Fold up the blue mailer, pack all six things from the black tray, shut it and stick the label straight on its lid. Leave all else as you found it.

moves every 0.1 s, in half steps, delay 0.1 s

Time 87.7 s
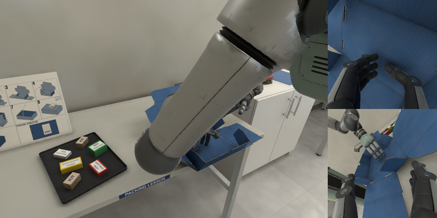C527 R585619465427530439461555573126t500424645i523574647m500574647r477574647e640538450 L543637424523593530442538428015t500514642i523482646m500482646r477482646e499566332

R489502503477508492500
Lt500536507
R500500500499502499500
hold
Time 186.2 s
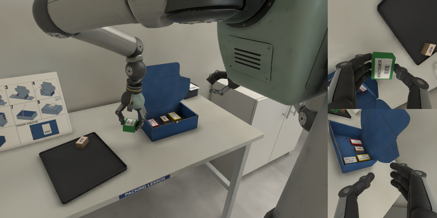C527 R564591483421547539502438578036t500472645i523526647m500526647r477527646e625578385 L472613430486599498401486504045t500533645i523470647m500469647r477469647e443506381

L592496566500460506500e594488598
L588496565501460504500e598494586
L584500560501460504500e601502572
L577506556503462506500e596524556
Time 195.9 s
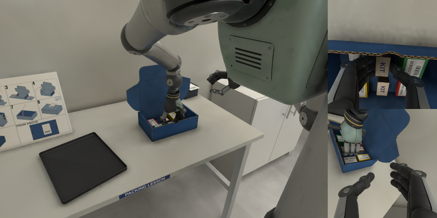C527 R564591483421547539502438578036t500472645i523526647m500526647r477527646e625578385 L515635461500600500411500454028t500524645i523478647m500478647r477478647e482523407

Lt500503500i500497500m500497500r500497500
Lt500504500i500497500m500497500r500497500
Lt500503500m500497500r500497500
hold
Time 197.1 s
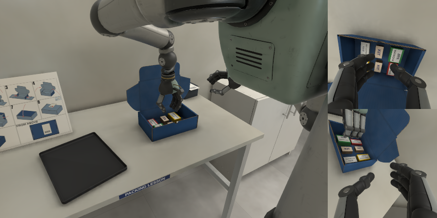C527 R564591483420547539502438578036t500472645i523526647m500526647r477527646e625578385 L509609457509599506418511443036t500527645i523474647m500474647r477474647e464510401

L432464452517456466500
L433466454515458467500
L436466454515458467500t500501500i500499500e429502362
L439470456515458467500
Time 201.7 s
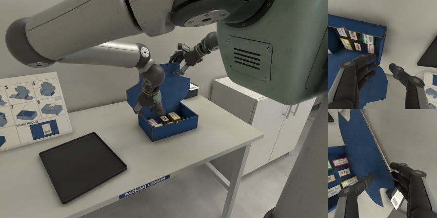C527 R517572494436563544496441581036t500472645i523526647m500526647r477527646e627564436 L486604438484585549414513450030t500525645i523477646m500477647r477477647e436519360

L495562554514500517500t500494498i500502499m500502499r500502499e526516542
L492560540510500510500t500498500i500501500m500501500r500501500
L493552518m500499500r500499500
L494550509503500500500t500495499i500502500m500502500r500502500
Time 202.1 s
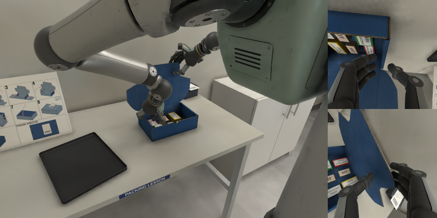C527 R517572494436563544496441580036t500472645i523526647m500526647r477527646e627564436 L485618449474579555412503453025t500521645i523478646m500479646r477479646e443525370

R500496497501502501500t500502500i500498500m500498500r500499500 L496548507t500499500i500500501m500501500r500501500
R500498497510508504500t500505500i500495500m500495500r500496500 L497526503t500496500i500504500m500504500r500504500
R499500496518512510500i500495500 L500506500t500496500i500504500m500504500r500504500
R500500492523514511500t500505500i500495500m500495500r500496500 Li500505500
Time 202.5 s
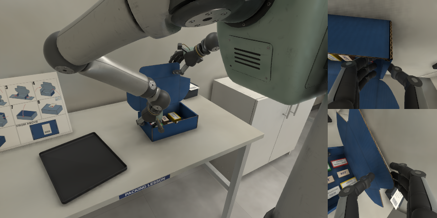C527 R517572494436559549501437578031t500475645i523524647m500524647r477525646e632565433 L484626450474579556412504453020t500519645i523480647m500481646r477481646e445526372

R504500493523514511500t500504500i500496500m500496500r500496500 Lt500496500i500505500m500504500r500504500
R504502496514510508500t500503500r500496500 Lt500501500i500505500m500504500r500504500
R504500499t500504499i500498499r500499500 Li500505500m500504500r500504500
Rt500508498i500496499m500496499r500497499 Lt500501500i500505500m500504500r500504500
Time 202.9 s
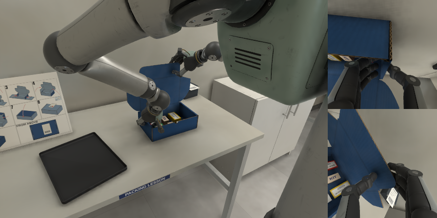C527 R517572493437549560511429569023t500479645i523519647m500520647r477520646e638564432 L484626450474579556412504453014t500517645i523486647m500485646r477485646e445526372

Rt500509497i500495499m500495499r500496499 Li500505500m500504500r500504500
Rt500499500i500501500m500500501r500501500 Li500505500m500504500r500504500
Rt500499500i500501500m500499500r500500501 Li500505500m500504500r500504500
R500498497t500498501 Li500505500m500504500r500504500
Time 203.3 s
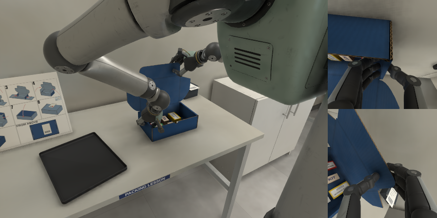C527 R517572493437548561511428569017t500483643i523517646m500518647r477519646e638564432 L484626450474579556412504453010t500517645i523491647m500490646r477489646e445526372

L501500496i500501499m500504500r500504500
Li500500499m500504500r500505500
Lt500495498i500504498m500501499r500501499
Lt500486495i500509497m500505497r500505497
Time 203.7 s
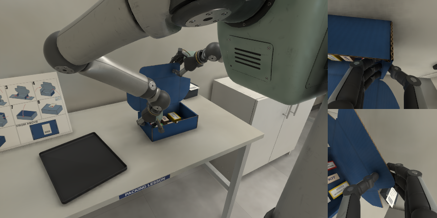C527 R517572493437548561511428569018t500482644i523518646m500518647r477519647e638564432 L485626450474579556412504453008t500518645i523492647m500492647r477492647e445526372

Lt500478490i500513495m500510495r500510495
R500500494506500503500t500502499i500499500r500499499e500504492 Lt500477489i500513495m500511495r500512495
R501502490518504510500t500504499i500498500m500498499r500498499e504516470 Li500514494m500512495r500512495
R504506487530506515500e507518462
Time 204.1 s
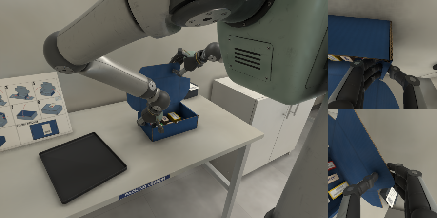C527 R517572493436545562513426567018t500482644i523517646m500518647r477518646e639566429 L484626450474579556412504453004t500515644i523494647m500493646r477493646e444526372

R508508483538506521500m500496499
R511510483544504524500
R513510484547504524500r500497499
R511512486547506524500t500506498i500497499m500493498r500495498
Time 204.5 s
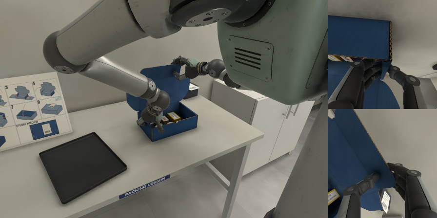C527 R518573490433520571525415547019t500483644i523517646m500520647r477520646e641568422 L484626450474579556412504453004t500515644i523494647m500493646r477493646e445526372

R511514486547504524500t500512496i500494498m500489497r500492498
R511514486547502524500t500516494i500492497m500488496r500490497
R508514486548502525500
R508514483545500520500t500519491i500492497m500488496r500489496
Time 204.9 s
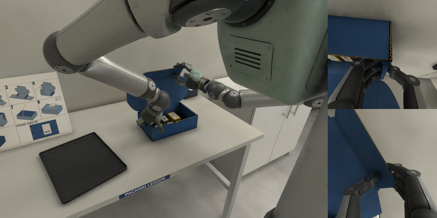C527 R520576487433484572540410518016t500484644i523515646m500518646r477518646e640571416 L484626450474579556412504453004t500515644i523494647m500493646r477493646e445526372

R508516480541494507500t500519490
R508516477534488491500t500519491i500492497m500489497r500489496e504490527
R508516480522486474500t500516493i500491497m500489497
R506516483513488462500t500512495i500489496m500489496r500491497
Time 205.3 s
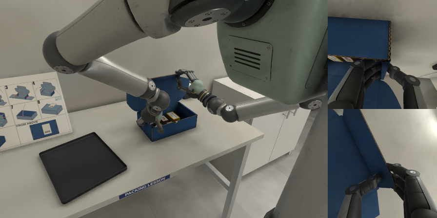C527 R522579482430462560543410494004t500492640i523513645m500513645r477513645e637571417 L484626450474579556412504453004t500515644i523494647m500493646r477493646e444526372

R504514484504492456500t500509496i500486495m500489496
R503516486504496456500t500508497i500485494m500489496r500492498
R500524489514502463500i500484494m500489496r500494498
R494532492525506472500i500484494
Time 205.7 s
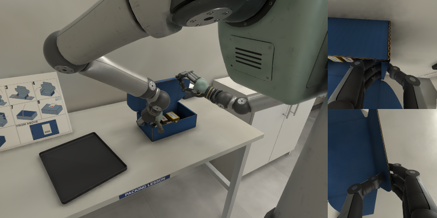C527 R523583480418482554515402490000t500496639i523513645m500511645r477509644e649564425 L484626450474579556412504453004t500515644i523494647m500493646r477494646e444526371

R491538494535508481500t500510496m500489496r500495498
R491530494532508490500t500506497i500491497m500494498r500497499
R493508493504502496500t500502499i500499500m500499500r500499500
R497488492479496499500t500501498i500501500m500501500r500501500
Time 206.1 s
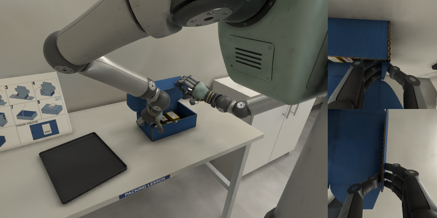C527 R523589479418482554500405468000t500493642i523511645m500510645r477509644e647565425 L484626450474579556412504453004t500515644i523494647m500494646r477494646e444526371

R501480490469494500500i500502500m500501500
R503476491466496500500t500500499i500501500m500501500r500501500
R503474494467498499500i500501500m500501500r500501500e524480518
R503476497475504497500t500496500i500504500m500504499r500504500
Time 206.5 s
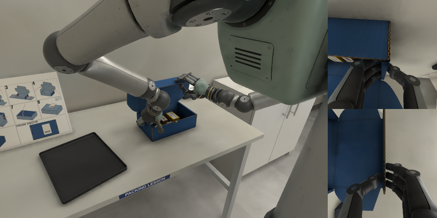C527 R523585478416493554501401488001t500493640i523515646m500512646r477510644e652562426 L484626450474579556412504453004t500515644i523494647m500494646r477494646e444526371

R500476500482516496500t500488502i500509500m500510500r500511501
R497478500487526493500t500486503i500511500r500511501 Lt500487494i500509496m500506497r500506497
R497476500490530490500t500487503i500510500m500507501r500508501 Lt500498499i500502499m500501499r500501499
R511478491483522494500t500491503i500507500m500503501r500504501 Lt500501500i500499500m500499500r500499500
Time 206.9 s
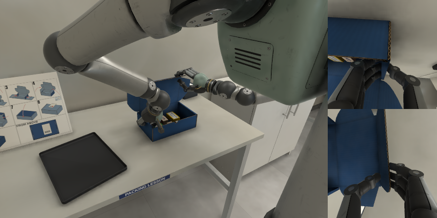C527 R523581479423504563497400503017t500485642i523522646m500520645r477518645e652563426 L484626450474579556412504453004t500515644i523494647m500494646r477494646e444527371

R549482473470504510500t500494502i500500501
R573488468461492526500i500496501 Lt500501500i500499500m500499500r500499500
R568500485454490533500e585436519 Li500499500m500499500r500499500
R551510511448492533500 L501488499t500502500i500498500m500498500r500498500
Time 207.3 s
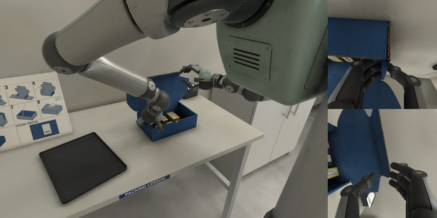C527 R533577474425515564506404529029t500476645i523526647m500523646r477522646e664556424 L484626450474579556412504453009t500518645i523491647m500492646r477492646e445526372

R541516527446494531500 L503462494t500506500i500493500m500492500r500492500e490486493
R536520532446494531500 L501442487500498497500t500511499i500487499m500487500r500487500e483482483
R534520534446494531500 L500440483503494491500t500512500i500485500m500485501r500485501e480486472
R534520537446496529500t500496500i500502499m500503500r500503500 L497450483504486482500t500509500i500488500m500489500r500488500e477490463
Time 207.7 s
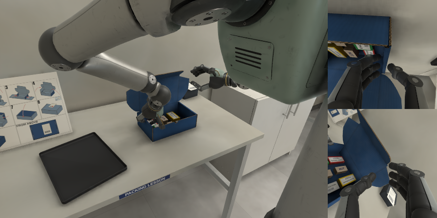C527 R542582480418520554525428565029t500476645i523524647m500523646r477522646e674544429 L485617448475579556412506452024t500525644i523483647m500483646r477483646e441523367

R530518538445498522500 L494470486507476465500t500504500r500493500
R520518542443500509500t500497500i500502500 L490484487510470453500t500500501m500497500
R510518547442502496500 L484490487511468449500t500498500
R503518548441502486500 L484490487511466449500t500497500
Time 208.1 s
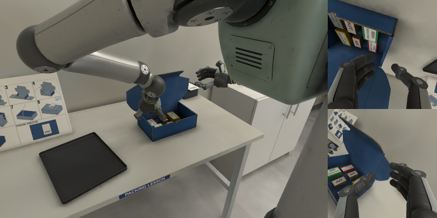C527 R548586488415528544531460586035t500473645i523525646m500525646r477525646e676538433 L484612446484581556425527440038t500530645i523474647m500475646r477475646e437522358

R502516552440502481500 L484488485511466449500t500498500
R503512542450502482500 L487488485512468450500e486492441
R504506521472500489500 L486488486512468448500
L486488486511468449500
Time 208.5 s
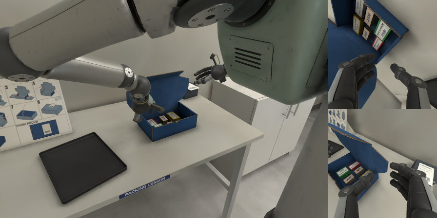C527 R549591499421555527531497595035t500473645i523526647m500526646r477525646e671533444 L481609443502578562464558427036t500528645i523474647m500474647r477474646e433521341

R501498496 L486490483511466449500
L489490486512466450500
L487490487512466450500
L487490490511468449500
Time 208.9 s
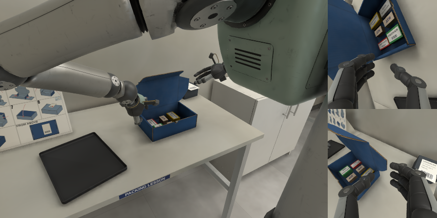C527 R549591499421556526530498595035t500473645i523526647m500526646r477525646e671533444 L478607440514569571509570429036t500528645i523474647m500474647r477474646e432521329

L489492492511468449500
L490490493514466449500e506506475
L489492492512466450500
L487488496510468450500t500499500i500501500
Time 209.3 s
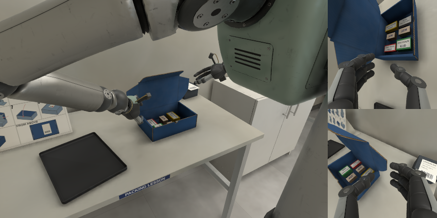C527 R549591499421556526530498595035t500473645i523526647m500526646r477525646e670533444 L475605439519556580552564443036t500528645i523474647m500474647r477474646e433522323

L482480502504468450500
L472472511495466451500
L463462528487468451500
L462454544481470451500
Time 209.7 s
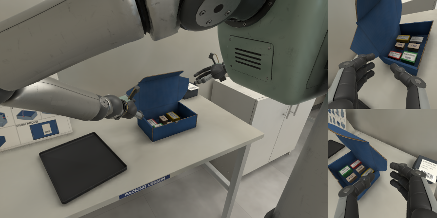C527 R549591499421556526530498595035t500473645i523526647m500526646r477525646e670533444 L470600441518549585584537461035t500527645i523475647m500474647r477474646e433521321

L458450554480470449500
L466458545483476458500
L482476524491486477500
hold
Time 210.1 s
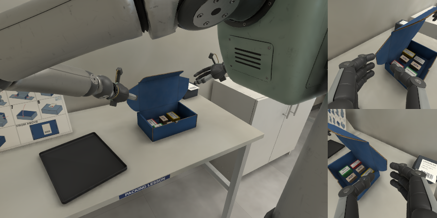C527 R549591499421556526530498595035t500473645i523526647m500526646r477525646e670533444 L462591452519554582597502476035t500527645i523475647m500474647r477474646e432519325

hold
hold
R477506506500498500500 L509508514
R453516513500496500500 L517516534499498501500e504520541
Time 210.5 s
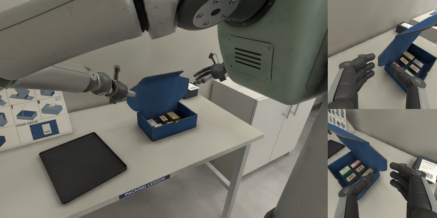C527 R549591499421556526530498595035t500473645i523526647m500526646r477525646e671533444 L462591451519554582597501477035t500527645i523475647m500474647r477474646e432519325

R442520516500494500500 L519518544499496501500e506522548
R445518513501494499500t500501500i500498500m500498500r500499500 L517516540t500498500i500502500m500502500r500501500
R463510506t500505500i500494500m500495500r500495500 L514510525500496500500t500495500i500506500m500505500r500505500
R483504500500502500500t500508500i500491500m500492500r500492500 L510504510500494500500t500492500i500509500m500509500r500508500
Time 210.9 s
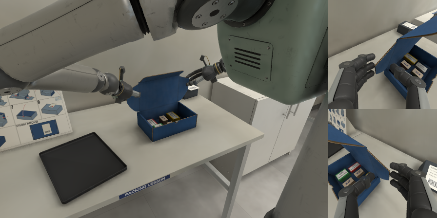C527 R537595502420556523527498596035t500473645i523526647m500526646r477525646e659540448 L465595460517555582598502479035t500527645i523475647m500475647r477474646e433524333

R496500499500506500500t500511500i500489500m500490500r500501500 L506500500501494501500t500489500i500506500m500511500r500499500
R500498497500506500500t500505500i500494500m500495500 L503498497501494501500t500495500i500506500m500505500r500497500
R500496497500506500500t500505500i500495500m500495500 L501498499500494500500t500495500i500505500m500505500
R501498499500508500500t500501500i500499500m500499500r500498500 L501498499500492500500t500498499i500502499m500501499r500505499
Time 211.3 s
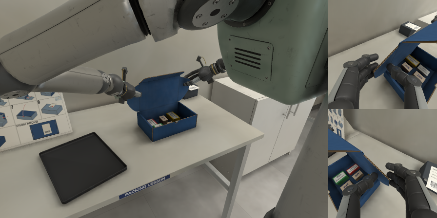C527 R535596503421556526530498595017t500481645i523515647m500517647r477525646e657542448 L466596461513554583599502484016t500518645i523483647m500484647r477475647e434526335

R503500497500510503500t500505498i500497499m500498499r500494499 L501498499500490500500t500494498i500503499m500503499r500508499
R503500494500514503500t500502500i500497500m500498500r500497500 L504498496503488500500t500498500i500503500m500503500r500501500
R503498489503522506500t500504500i500497500m500496500r500501500e508514483 L510498493506480500500t500500501i500500501m500499500r500499500
R503500483504532507500t500498501 L513498490508470500500t500496498i500502499m500501499r500502499
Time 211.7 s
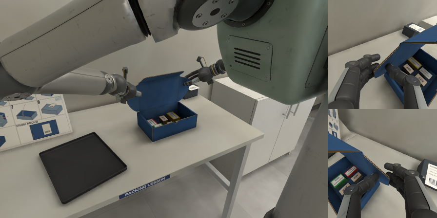C527 R535596502423555533539498592012t500484644i523512647m500514646r477523647e659544445 L466596461505553584600502492010t500515644i523487646m500487646r477477647e435528334

R504500479506536508500t500501499i500499499m500500499r500497499 L516500490508466500500t500492496i500504498m500503498r500507498
R503500477504536510500t500505497i500497498m500498498r500492498 L516500490510466501500t500490496i500505498m500505499r500509498e523540511
R503500480504538510500t500511496i500495498m500495498r500490498 L516500493511466500500m500505499r500509498e527544518
R500502480506538511500t500511496 L517500494511466500500m500505499r500509498
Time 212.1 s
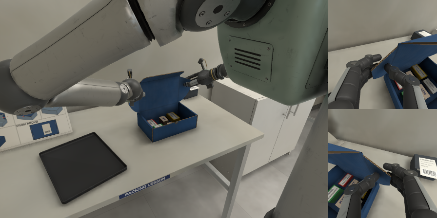C527 R536596499430550551558498581011t500484644i523510646m500514646r477525647e660549439 L468596460487549586599502513007t500512643i523490645m500488645r477477646e438534335

R498504473510534513500i500497499m500495498 L524502490517468503500t500493498i500502500m500506498r500509498
R496506467516530515500i500498499m500494498r500491498 L532504487521470507500m500507498
R491506463516528515500i500498500m500493498r500491498 L538504490521474507500i500502500m500508498
R487504462516522513500i500498500m500493498r500492498 L541502496518480507500i500502499m500509497r500507498
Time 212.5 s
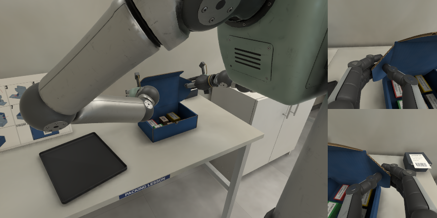C527 R535596494442537572578500563003t500491642i523506644m500512646r477521646e651563425 L473596458464537586592500538001t500507642i523493645m500489646r477481646e452551341

R479502465t500503499i500497499m500492497r500493498 L544500504t500496499i500503499m500510496r500506498e551542536
R472502466503500503500i500495498m500492497 L545500508504498501500i500504498m500510496r500504499e533522530
R473506465503498503500t500502500i500493497r500498499 L544506507504502501500i500506498
R483514463507498504500m500494498r500499500e482514485 L541514498509502506500i500508497m500508497
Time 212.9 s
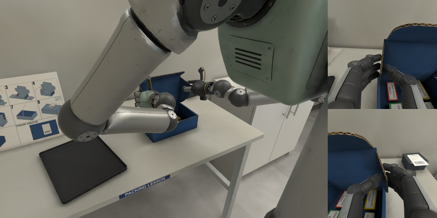C527 R531597488445531578582500558000t500493641i523508645m500510645r477514644e646568420 L480597458458531586590499544000t500507642i523490646m500490646r477487644e458557346

R497524463516500510500m500495499e489514477 L537524486516502510500i500510497e545536494
R510532467523500514500t500505498i500490496m500496499 L531532477521502513500m500507497e556544477
R515538470527502515500m500497499 L525536474527498515500e572548470
R517540474528506517500 L520540474530496518500i500513495e585550471
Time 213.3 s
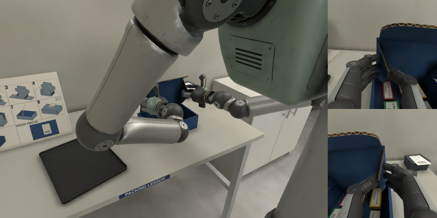C527 R531600481444518581582501557000t500491643i523509646m500509645r477513644e644570414 L486600455456518588589499545001t500509644i523487647m500490646r477488644e468564344

R518540482527508515500 L513542476527494515500e588544480
R520542483526510514500t500506498i500490496 L507542476523492514500e588536488
R517540483518506510500m500496499 L507540476514494511500i500510496m500506498e575526490
R514536483509502503500t500504498i500493497m500497499 L510538479507498507500t500494497i500509497m500506498e555518487
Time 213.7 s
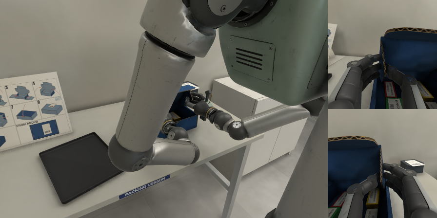C527 R536608477448494585586501552000t500491643i523508645m500509645r477513644e636575405 L488608449450494586587499550000t500509643i523490645m500491645r477488644e486573340

R508522489t500501499i500498499m500499499 L507524487503500503500
Rt500499500i500501501m500501500 Li500507498
Ri500502501r500501500 Lm500506498
Rt500499500i500502500m500501500r500502500
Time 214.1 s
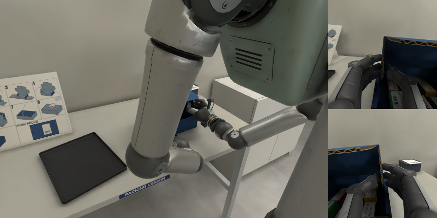C527 R538613475449490586586500551001t500490643i523508645m500509646r477513644e633576402 L488612446449489585586499551000t500508643i523492645m500492645r477488644e493576338

R501500499501500501500t500499500i500502500m500502500 Lt500494498m500507498
Rt500497500i500503500m500503500r500504500 Li500507497
Rm500503500r500502500 Lr500501500
Rr500501500 Lt500493497i500508497m500507497
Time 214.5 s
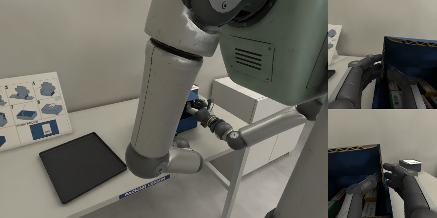C527 R538613475449489585586500551006t500488643i523511646m500512646r477516644e632576402 L489612446449489585586499551000t500508644i523492645m500492646r477488644e493576338

Rt500497500i500503500m500503500r500500501
R506498494t500496501i500504501m500503501r500501502
R528500466t500492502i500507501m500507501r500505502
R555500442500498497500t500489501i500510501m500509501r500509501
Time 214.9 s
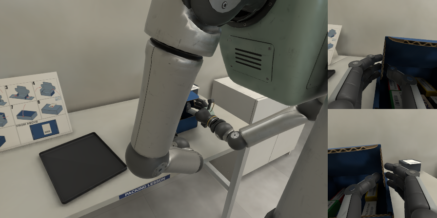C527 R539613473449489586586500551012t500485644i523514646m500515646r477517646e633576402 L489612446449489585586499551000t500508644i523493645m500492646r477489644e493576338

R580490461500486480500t500487500i500512500m500512500r500512500e615466498 Lm500508497
R589474498503470463500t500489500i500510500m500509500r500509500e659432533
R575454515505462455500i500506500r500504500
R552438518507460453500
